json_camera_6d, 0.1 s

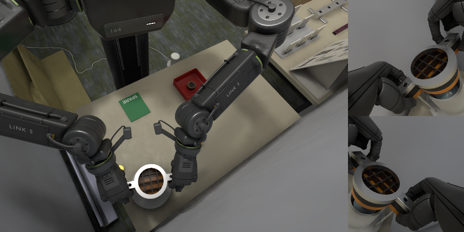R -128 194 518, 2 45 89, 40 81 -42, 13, tips 12 23 104, 20 50 106, 6 48 105, -9 36 47, -18 35 43. L -2 176 544, -21 49 85, -2 -87 50, 13, tips 12 -23 105, 20 -51 105, 4 -48 105, -9 -36 47, -18 -35 43. Base. Camera 722, 10 -42 -90
{"right": {"position": [-0.128, 0.194, 0.518], "rotation": [0.914, -0.371, 0.161, 0.404, 0.814, -0.417], "gripper": 0.013, "thumb": [0.012, 0.023, 0.104], "index": [0.020, 0.050, 0.106], "middle": [0.006, 0.048, 0.105], "ring": [-0.009, 0.036, 0.047], "little": [-0.018, 0.035, 0.043]}, "left": {"position": [-0.002, 0.176, 0.544], "rotation": [-0.978, -0.085, -0.190, -0.021, -0.867, 0.498], "gripper": 0.013, "thumb": [0.012, -0.023, 0.105], "index": [0.020, -0.051, 0.105], "middle": [0.004, -0.048, 0.105], "ring": [-0.009, -0.036, 0.047], "little": [-0.018, -0.035, 0.043]}, "base": [0.000, 0.000, 0.000]}

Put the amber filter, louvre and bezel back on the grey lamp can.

{"right": {"position": [-0.128, 0.196, 0.517], "rotation": [0.913, -0.374, 0.163, 0.407, 0.813, -0.416], "gripper": 0.000, "thumb": [0.011, 0.042, 0.098], "index": [0.018, 0.039, 0.103], "middle": [0.005, 0.042, 0.102], "ring": [-0.009, 0.035, 0.047], "little": [-0.018, 0.035, 0.043]}, "left": {"position": [-0.002, 0.176, 0.543], "rotation": [-0.978, -0.087, -0.189, -0.019, -0.866, 0.499], "gripper": 0.000, "thumb": [0.012, -0.041, 0.099], "index": [0.019, -0.042, 0.102], "middle": [0.004, -0.043, 0.103], "ring": [-0.009, -0.036, 0.047], "little": [-0.018, -0.035, 0.043]}, "base": [0.000, 0.000, 0.000]}
